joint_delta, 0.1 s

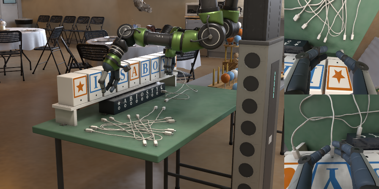R joints 3 0 89 -40 -83 -93, 477 -313 915, 5 0 -100, -7 100 0, 5, tips 0 -11 144, 12 9 146, -12 13 147. L joints 16 -16 111 -36 -73 -97, 406 371 961, 25 0 -97, 0 100 0, 21, tips 0 20 145, 12 -18 146, -12 -18 146. Torso joints 813. Base. Camera -579 1659 1328, 52 -82 -24, -85 -53 -1

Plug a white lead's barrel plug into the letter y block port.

R499511489500500501495t500513494i500491496m500487495 L500500500500500500501t500500500i500500500m500500500 B500500500
